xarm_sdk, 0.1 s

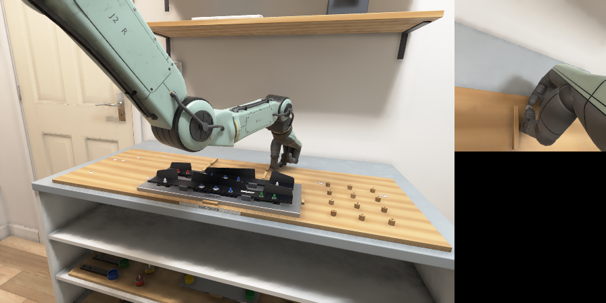R 807 -22 10, 1 11 -99, 99 -11 0, 2, tips 22 40 129, 24 68 131, 8 53 87, -13 48 77. Base. Camera -8 -375 312, 78 56 -27, 59 -81 3
arm.set_servo_cartesian([807.4, -21.8, 9.7, -179.9, -6.5, 83.6])
arm.set_gripper_position(12)
arm.move_thumb(21.8, 39.7, 128.7)
arm.move_index(24.4, 68.3, 131.0)
arm.move_middle(8.2, 52.8, 87.1)
arm.move_ring(-13.4, 48.4, 77.2)
base.move(0.0, 0.0, 0.0)

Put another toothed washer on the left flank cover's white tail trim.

arm.set_servo_cartesian([806.4, -22.0, 16.6, -179.8, -6.5, 83.6])
arm.set_gripper_position(0)
arm.move_thumb(21.9, 41.1, 128.0)
arm.move_index(24.3, 66.6, 130.2)
arm.move_middle(8.1, 52.6, 85.5)
arm.move_ring(-13.4, 49.4, 75.6)
